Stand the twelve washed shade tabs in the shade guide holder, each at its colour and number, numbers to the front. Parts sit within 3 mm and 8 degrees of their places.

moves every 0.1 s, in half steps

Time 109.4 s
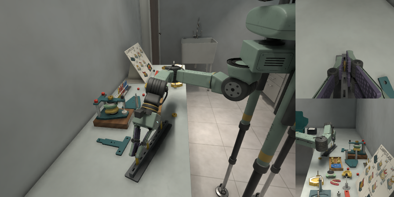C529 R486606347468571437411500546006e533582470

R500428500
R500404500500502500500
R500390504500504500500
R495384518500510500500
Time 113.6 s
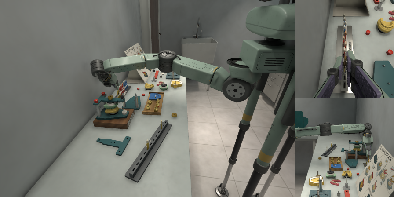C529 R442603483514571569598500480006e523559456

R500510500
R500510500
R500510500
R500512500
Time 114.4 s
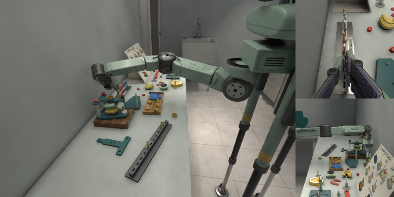C529 R442608483514571569598500480006e523561457

R500504500
hold
hold
R500500500500500500514
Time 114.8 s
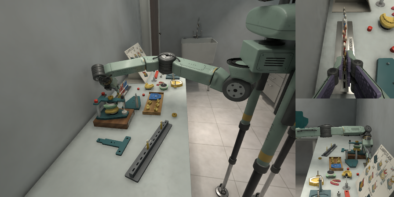C529 R442608483514571569598500480006e523561457

hold
hold
hold
hold
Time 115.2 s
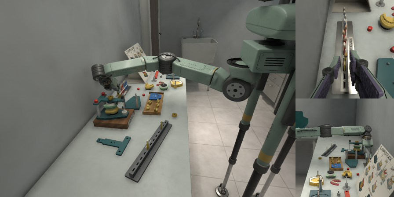C529 R442608483514571569598500480020e523561457

hold
R500492500
R500480500
R500458496500498500500
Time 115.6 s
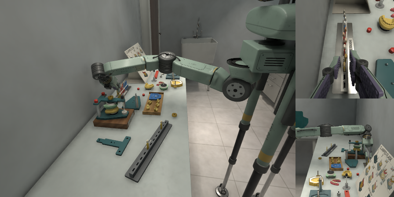C529 R442605483514571569598500480020e523561457

R500432492500492500500
R499410484500480500500
R500394472498468500500
R502400460498454500500
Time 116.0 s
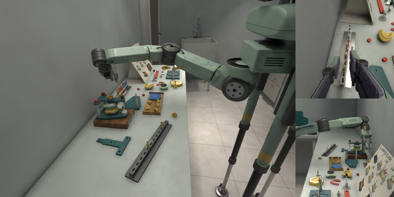C529 R442586479501571570600500498020e527550459

R507416446498440500500
R516444435498428498500
R522470425498418498500
R531490420496416498500e584514575
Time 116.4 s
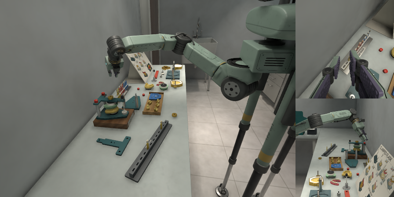C529 R445575466469572563590500544020e544539470

R539498418496416498500e580538575
R547502417496414498500e584540569
R555502413498414498500e583540559
R565502410498412496500
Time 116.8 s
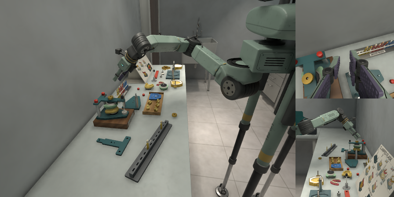C529 R457575446438573528540499592020e561547484

R574502408496414496500
R582504407496414496500e572548536
R588506405498414496500e558556530
R598518400498412496500
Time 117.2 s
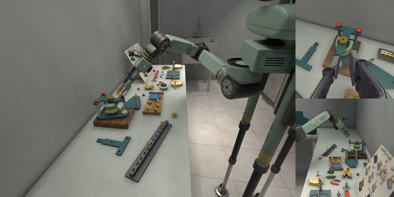C529 R475576426435575486478499598020e576557492

R608536396498412496500
R608556400498418496500
R608576404500422496500
R603586412500430496500
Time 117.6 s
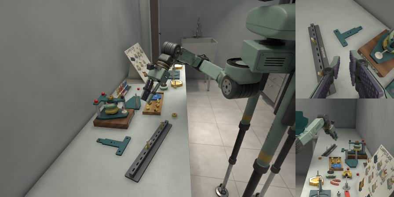C529 R498589405454576454428498569020e581576495

R586580429498444496500
R565564446498458498500
R542542464500474498500
R523522481500486498500
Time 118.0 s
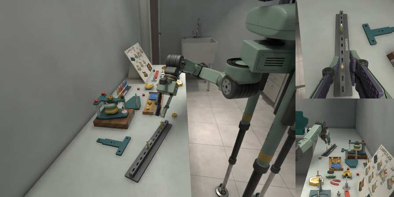C529 R511600395468577444412499548020e581589495

R510510493
hold
hold
hold
R500512500
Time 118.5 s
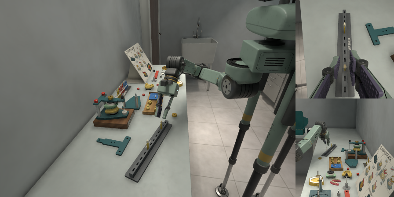C529 R511601395470577443412500547020e581590494

R500524500500498500500
R498532500
R498532500
R500528500
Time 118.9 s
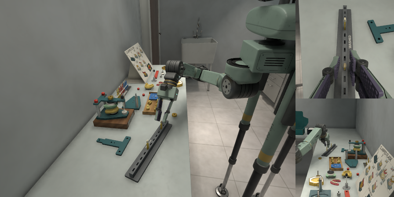C529 R511607395470576443411500546020e583594494

R500518502500502500480
R500508500
hold
hold
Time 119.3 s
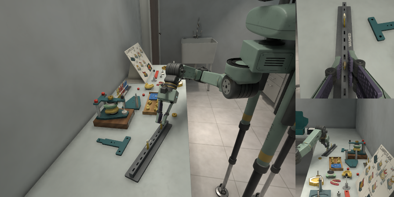C529 R511610395470576443412500547009e584596494

hold
hold
hold
hold
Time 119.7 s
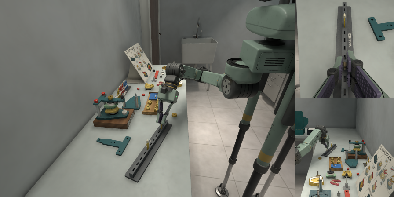C529 R511610395470576443412500547006e584596494

hold
R500490500
R500476500
R500452500
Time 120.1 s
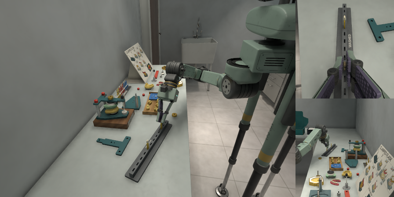C529 R511607395470576443412500547006e583594494

R500430502
R498404504
R494386504500502500500
R479386513500512500500
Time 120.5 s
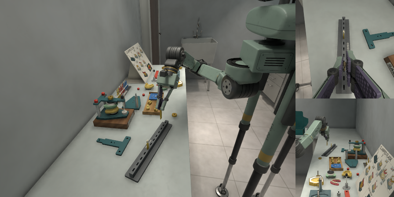C529 R510588395469577444412499548006e578581495

R460390528498522500500
R439410544498536500500
R420432559498548500500
R401458576500562500500
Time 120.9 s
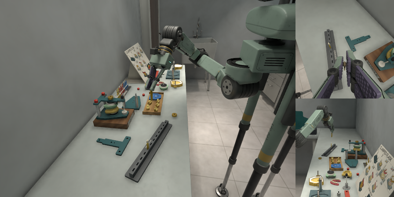C529 R499568404457577452426500567006e576564494

R391480588500574500500
R386494595500582502500e503430484
R390498596502584502500
R396500596502586502500
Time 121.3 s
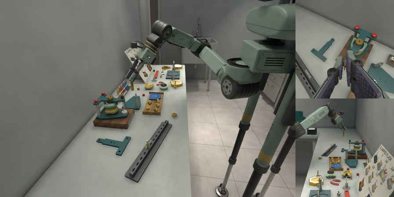C529 R475566423439577482473501596006e576549490

R406500593502584502500e450448467
R414502591502586502500e422486469
R421504589502586502500
R431504584502584500500
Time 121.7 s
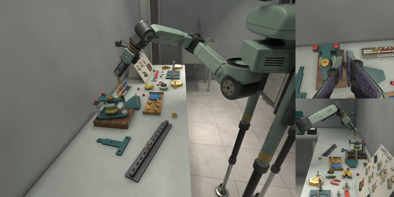C529 R457566442440577521534501594006e563541483

R441500583502584500500
R449500583502586502500
R455502581504586502500
R463504578504584500500
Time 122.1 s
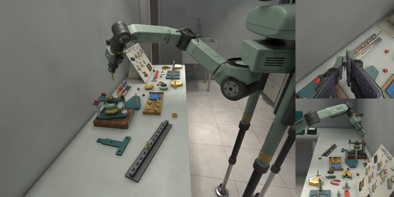C529 R446566459463577552582501558006e547534469

R471512576502584500500
R482528569502578500500
R488546559502568500500
R495566550502558500500
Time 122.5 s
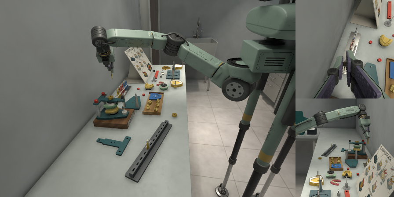C529 R441570473496577563600500506006e530539455

R498586538502546500500
R501598524502528498500
R501600514502518498500
R502588508
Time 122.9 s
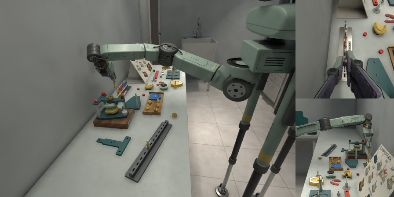C529 R441589479512576563598500481006e523550452

R500568502
R500546500
R500528500
hold
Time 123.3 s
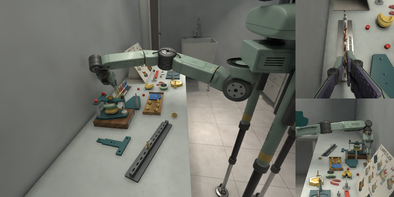C529 R441600479513576563598500480006e522555454

R500504500
hold
hold
R500500500498500502500
R500500500496500502500
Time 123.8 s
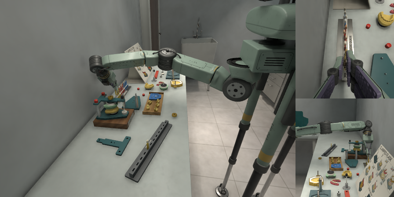C529 R441601479512577562598500480006e522555454

R502500502492500502500
R500500500490500501500
R500500500490500501500
R500500500494500500500
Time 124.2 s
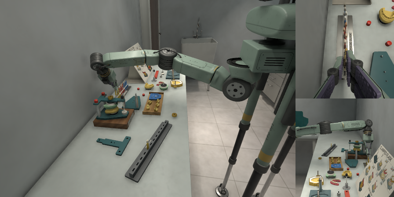C529 R441601479512581557598500480006e523555456

hold
hold
R500500500502500500500
R502500500504500500500
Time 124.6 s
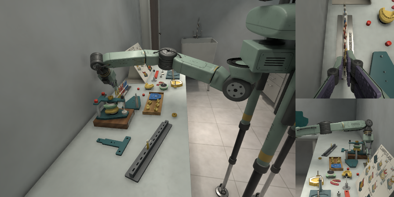C529 R441601479512581558598500480006e523555455

R502500500508500498500
R502500502510500499500
R500500500508500498500
hold
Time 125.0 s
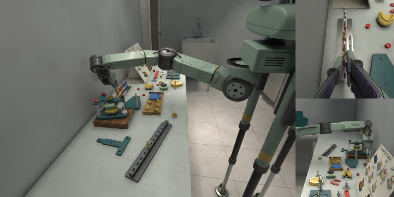C529 R441601479513577562598500480006e523555455

R500500500502502500500
hold
R500500498502500500500
hold
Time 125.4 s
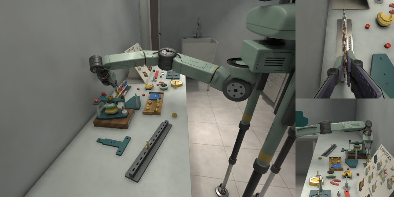C529 R441601479513577563598500480006e523555455

hold
R500500502
R500504502
R500510502
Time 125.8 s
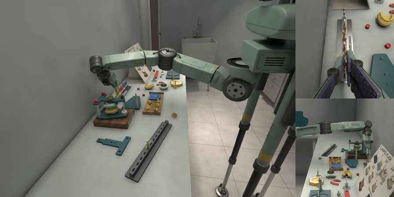C529 R441601479513577563598500480006e523555455

R500512500
R500512500
R500510500
R500510502
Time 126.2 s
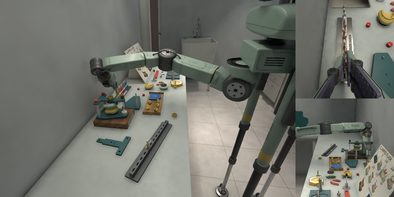C529 R441604479513576563598500480006e523557455

R500510500
R500512500
R500512500
R500510500
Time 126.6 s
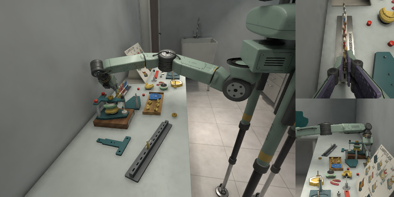C529 R441606479513576563598500480006e523558456

R500510500
R500510500
R500508500
hold
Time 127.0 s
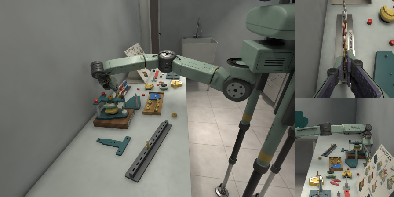C529 R441608479513576563598500480006e523559456

hold
hold
R500500500500500500514
hold
hold
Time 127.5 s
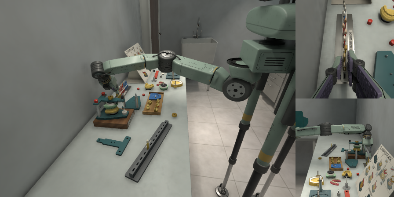C529 R441608479513576563598500480011e523559456

hold
hold
hold
R500494500
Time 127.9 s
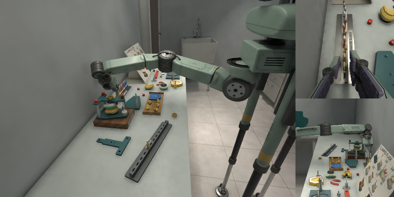C529 R441608479513576563598500480020e523559456

R500482500
R502460498
R502436496500498500500
R505414490498492500500
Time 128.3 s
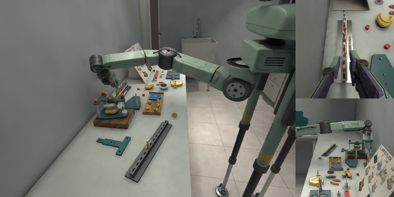C529 R442600479512576563598500480020e523555455

R511402477498484500500
R520402459498470500500
R528418442498458500500
R537444424498444500500
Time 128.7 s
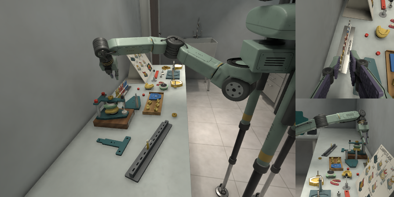C529 R446579469496577563600501506020e532542460

R546470407496432500500e575466557
R552488395496426498500
R555498385496420496500
R555504383496418496500e551524553
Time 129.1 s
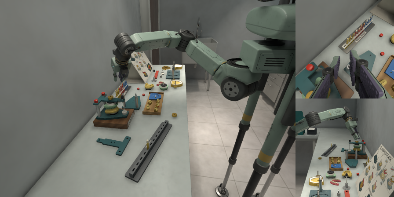C529 R457576446464578551581500558020e548536471

R553504385494418496500e537548552
R553502385494416496500e531548544
R553500385496416496500
R553502383496416494500
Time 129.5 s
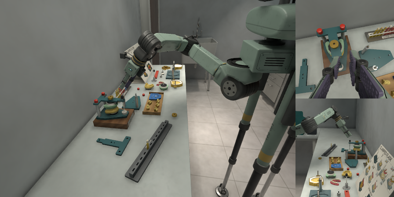C529 R469576422444580520533499594020e555544480

R551502385496418494500
R551504385498418494500
R551508387498418496500e488538505
R553520381498414494500e476544501
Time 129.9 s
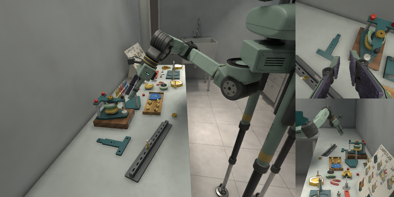C529 R479577400444582490481499598020e554552483

R551534385500416494500
R549556389500420496500
R546576397500426496500
R539578412500436496500
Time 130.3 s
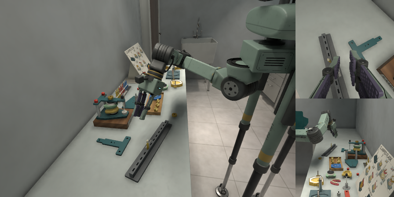C529 R491590375464584461426499567020e545564480

R532574428500448498500
R523558447500464498500
R514538467500478498500
R507520482500488500500
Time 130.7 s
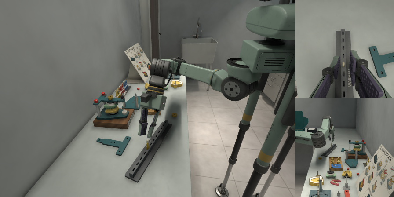C529 R495601365475585454412500548020e539573476

R502508494500494500500
hold
hold
R500510500
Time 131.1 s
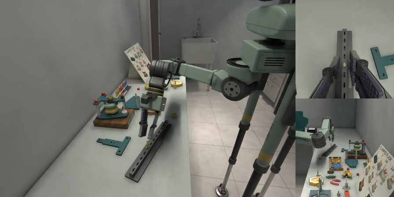C529 R495602364476585453411500546020e538574476

R502522500
R502530500
R500532500
R500526500
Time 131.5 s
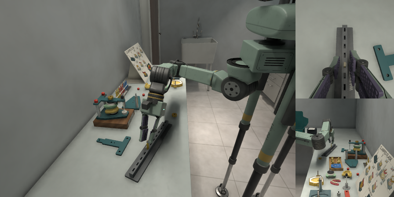C529 R495607364476585453411500546020e539576476

R500518500500500500480
R500510500
hold
hold
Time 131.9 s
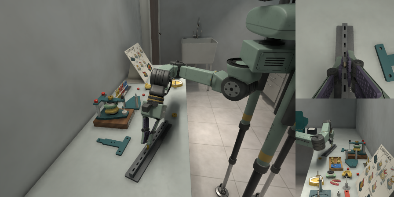C529 R495610364476585453411500546007e539578476

hold
hold
hold
hold
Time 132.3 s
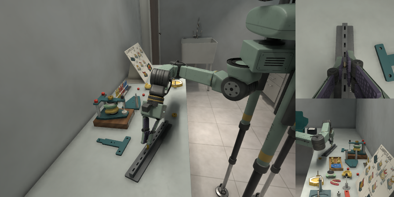C529 R495610364476585453411500546006e539578476

R500498500
R500488500
R500476500
R500452500
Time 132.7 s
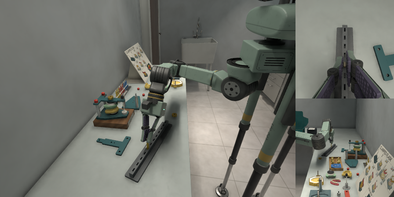C529 R495607364475585453411500546006e539576476

R500430500
R500402502e489456487
R498386506498504500500e493448488
R491384515498512500500
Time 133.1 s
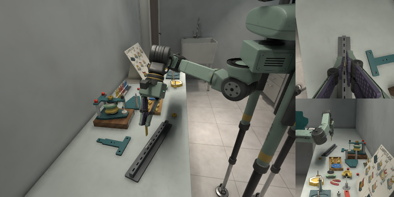C529 R495585365474585454412500548006e537567474

R484390529500522500500
R477410547500536500500
R468434564500548500500
R459460584500562500500
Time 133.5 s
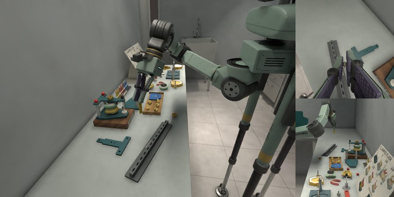C529 R489567377462585463430500572006e543553475

R450480597500574500500
R448494603500578500500
R445500611500582500500e546454509
R445500611502582500500e516478501
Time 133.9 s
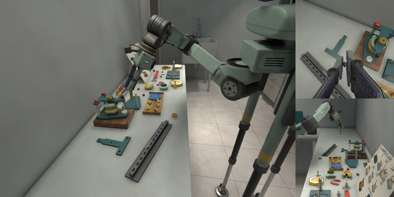C529 R478566399448585489481501598006e554543479

R443500611502584500500e498486494
R443502609502584500500e495474484
R443502611502584500500
R445500611502584500500
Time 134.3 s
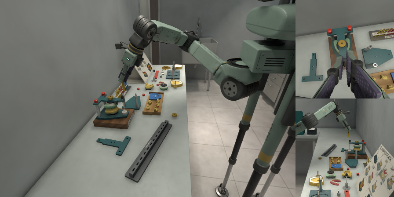C529 R468566420451585517534501594006e553538476

R443500609502584502500
R443500611502584502500
R443502611502584500500
R443504611502582500500
